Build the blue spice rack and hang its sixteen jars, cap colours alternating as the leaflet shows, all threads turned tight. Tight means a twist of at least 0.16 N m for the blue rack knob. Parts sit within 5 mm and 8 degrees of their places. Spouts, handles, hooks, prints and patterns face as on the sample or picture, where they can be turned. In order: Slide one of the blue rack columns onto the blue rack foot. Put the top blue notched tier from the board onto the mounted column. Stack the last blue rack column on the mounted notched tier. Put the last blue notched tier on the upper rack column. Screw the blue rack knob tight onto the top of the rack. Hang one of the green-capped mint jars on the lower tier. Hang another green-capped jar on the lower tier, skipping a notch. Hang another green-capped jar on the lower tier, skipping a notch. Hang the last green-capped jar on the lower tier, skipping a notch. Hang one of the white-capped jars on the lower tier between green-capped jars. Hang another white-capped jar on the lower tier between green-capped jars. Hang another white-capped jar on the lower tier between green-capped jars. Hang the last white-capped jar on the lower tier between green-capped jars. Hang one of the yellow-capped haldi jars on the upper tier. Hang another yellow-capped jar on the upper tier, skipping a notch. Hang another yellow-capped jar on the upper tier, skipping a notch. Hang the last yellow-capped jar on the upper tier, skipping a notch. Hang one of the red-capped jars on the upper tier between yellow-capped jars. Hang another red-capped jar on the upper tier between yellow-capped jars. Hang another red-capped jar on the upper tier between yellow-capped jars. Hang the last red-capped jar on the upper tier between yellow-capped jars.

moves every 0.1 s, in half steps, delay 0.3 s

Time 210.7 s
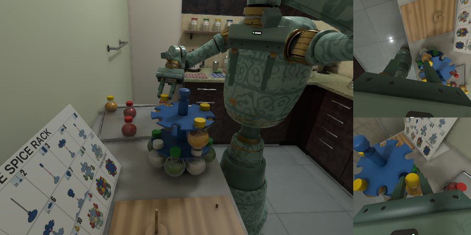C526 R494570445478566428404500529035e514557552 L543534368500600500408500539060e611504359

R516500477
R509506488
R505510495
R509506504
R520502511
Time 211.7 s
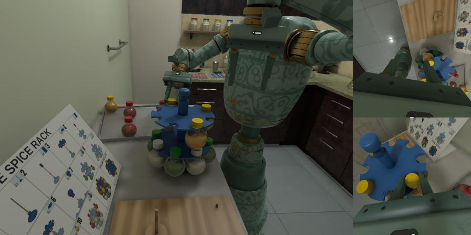C526 R503571440478566428404500529035e516561547 L543534368500600500408500539060e611504359

R564500483
R562500474e518518461
R558498467e520518454
R549498461
R541498459
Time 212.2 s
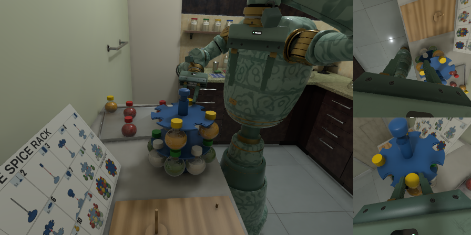C526 R520571439478566428404500529035e519564542 L543534368500600500408500539060e611504359

R529498466
R518498478
R509500490
hold
hold
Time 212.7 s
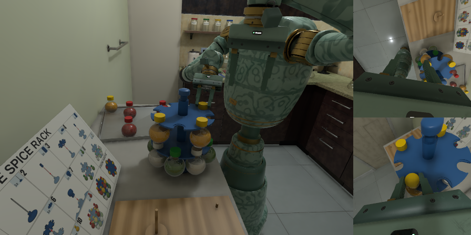C526 R531571430478566428404500529035e523566531 L544534368500600500408500539060e611504359

hold
hold
hold
R500498500500500502521
hold
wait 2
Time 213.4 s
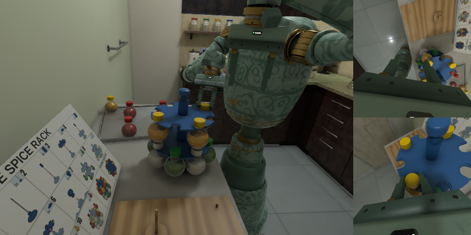C526 R532571429478566428404500529040e523566530 L544534368500600500408500539060e611504359

R501498502
R503490511
R505478522
R501468537498502500500
R489466551500506500500e486494530
R464484561500512500500e488500547
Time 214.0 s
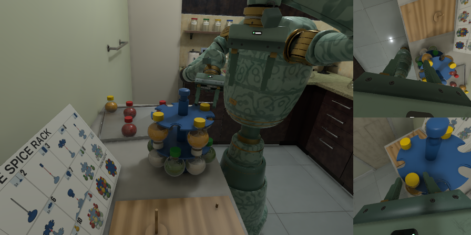C526 R532569431478566428404500529056e522565531 L544534368500600500408500539060e611504359

R439504563500518498500e490504564
R421516567500522498500e493504575
R414520569500522500500e498504580
R414522571500524500500e501502579
R412522571502524500500e504498575
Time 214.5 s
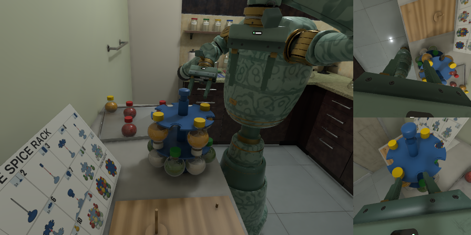C526 R521566446470566431409501541056e519565545 L543534368500600500408500539060e611504359

R412522571502524500500e507496572
R414524571500524500500
R414524571500524502500
R414522571500524502500
R413522573500524500500
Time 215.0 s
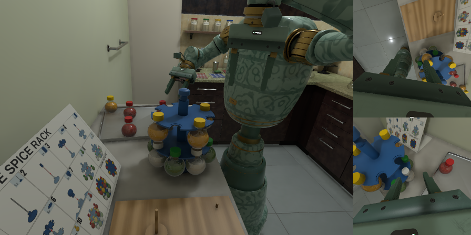C526 R497573465456566439419501559056e521564565 L544534368500600500408500539060e611504359

R414520571500524500500
R414522571502524500500e510494535
R414522571502524500500
R414522571500524500500
R414520571500526500500
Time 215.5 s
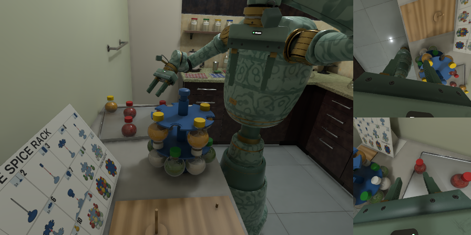C526 R474579484443566450434500575056e523561579 L544534368500600500408500539060e611504359

R416522572500524500500
R416522572500524502500
R414520571500524502500
R414520571500524500500
R416520572502524500500
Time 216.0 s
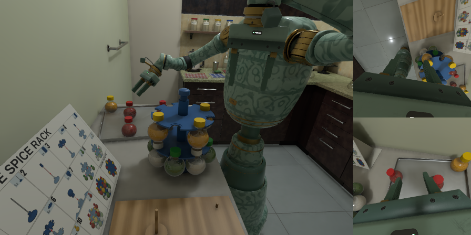C526 R451585503434566464452500588056e524558584 L543534368500600500408500539060e611504359

R416522570502524500500
R416522570500524502500e487500476
R416520570500524502500e485500469
R422520565500522500500
R430516557500520500500
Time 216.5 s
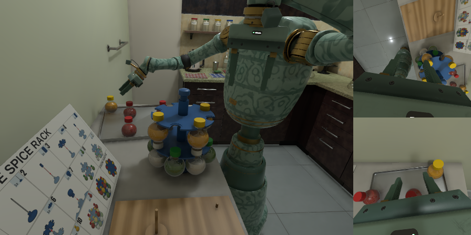C526 R427591522428566479473500596056e521557582 L543534368500600500408500539060e611504359

R448512543502516500500
R466506527502510500500
R484502513
R497500503500502502500
hold
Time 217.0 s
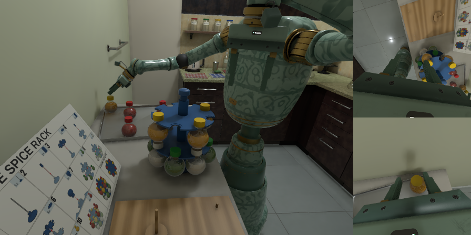C526 R411595536425566491488500599056e516554574 L543534368500600500408500539060e611504359

hold
R500498500
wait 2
R500516500
R498534501
R498542501
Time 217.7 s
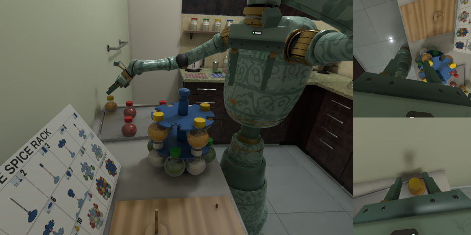C526 R410595537425566492489500599056e516554573 L543534368500600500408500539060e611504359

R500538500
R500526500
R502512500
hold
hold
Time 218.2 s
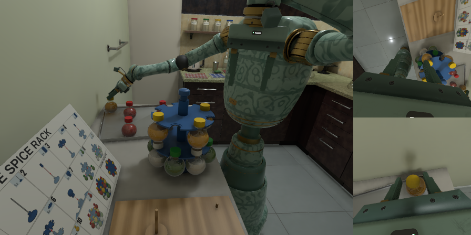C526 R410604537425566492489500599056e516557570 L543534368500600500408500539060e611504359

hold
R500498500500500500460
R500500500500500500460
R500500500500500500460
R500500500500500500490
R500500500500500500490
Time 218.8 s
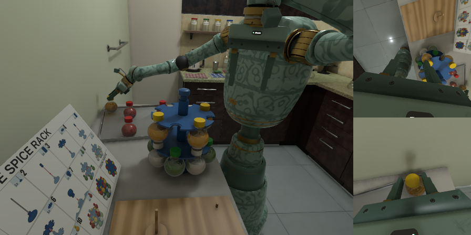C526 R410604537425565492489500599035e516557570 L543534368500600500408500539060e611504359

R500500500500500500490
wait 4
R502484500
R502466500500498500500
R502436499500494500500
R506412493500490500500
R523406475500486500500
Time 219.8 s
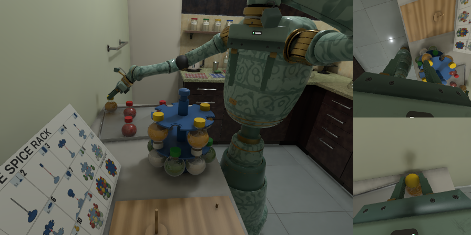C526 R410602537425566492489500599035e516556570 L543534368500600500408500539060e611504359

R542418455500480500500
R559440437500476500500
R571458423500474500500
R579468417500472500500
R579472415498472500500
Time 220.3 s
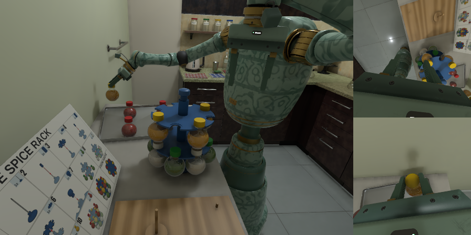C526 R418581528427566481474500597035e517551580 L543534368500600500408500539060e611504359

R579472415498472500500e504508501
R579472415500472500500
R579476415500470500500
R582480413499470498500
R582484413499468498500
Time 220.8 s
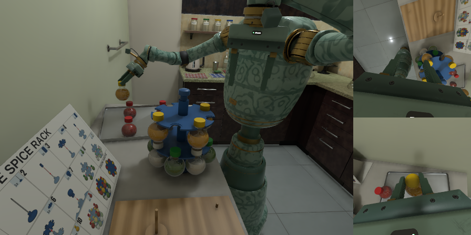C526 R439573506434565463451499587035e518552582 L543534368500600500408500539060e611504359

R582486413500468500500
R582492413500468500500
R584496412500466500500e495514464
R584498414500466500500e496516460
R584498414500466500500e494514457
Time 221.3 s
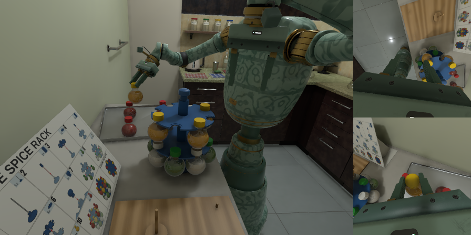C526 R460569483447566446429500570035e516553576 L543534368500600500408500539060e611504359

R583498416498466500500
R581498415498466500500
R574498418500468500500
R566498426500472500500
R549498444500478500500
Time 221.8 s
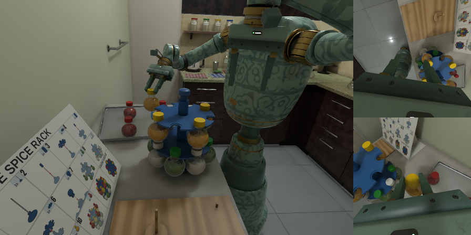C526 R482569460466566432411500545035e515556564 L543534368500600500408500539060e611504359

R530498464500486500500
R513498483
R503500495498498500500
hold
hold
